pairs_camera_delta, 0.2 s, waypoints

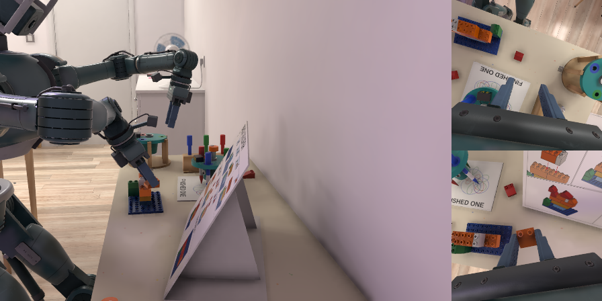R -191 74 1161, 44 78 44, 47 22 -86, 31. L -181 -92 1486, -26 95 17, -26 -24 94, 48. Base. Camera 473, 2 -97 -24

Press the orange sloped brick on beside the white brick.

R: position x=-5 y=-17 z=+15 rotation rx=+0.2 ry=-13.6 rz=-3.3 grip=-30 | L: position x=+0 y=+0 z=+0 | base forward=+0 left=+0 turn_left=+0.0
